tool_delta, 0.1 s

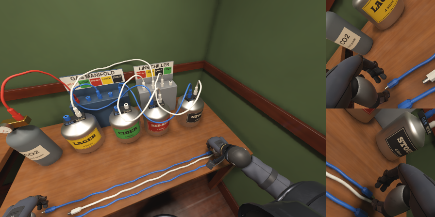R 268 613 331, 20 97 15, -32 -8 94, 23, tips 15 27 124, 24 66 126, 6 66 125, -10 40 66, -21 39 59. L -469 610 74, -16 99 -1, 33 5 -94, 23, tips 15 -28 124, 24 -66 125, 6 -66 125, -10 -40 66, -21 -39 60. Base. Camera 682, 0 68 74, 100 0 0

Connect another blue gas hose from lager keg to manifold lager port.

R497497500500500501501t501499500m500501500l500500500 L503497500500500501501t500500500r500500500l500500500 B500500509
